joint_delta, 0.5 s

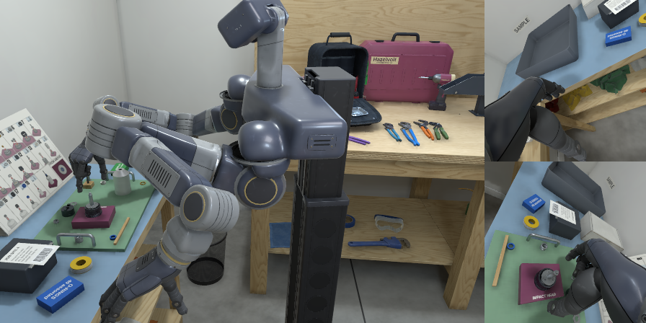R joints 47 70 -63 84 86 -79 -28, 541 -169 139, -2 5 -100, 53 85 4, 54, tips 15 0 124, 15 94 126, 6 44 74, -10 40 66, -21 39 60. L joints -1 110 84 125 -79 -104 -122, 296 407 182, 0 0 -100, -100 0 0, 96, tips 15 12 123, 21 -106 124, 4 -106 125, -13 -107 122, -28 -104 102. Torso joints 560. Base. Camera 180 924 699, -8 -90 -42, -100 9 1

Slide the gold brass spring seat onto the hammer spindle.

R632471475658366516798470t502523482i501479481m500500500r500500500l500500499 L499500499500500500501500
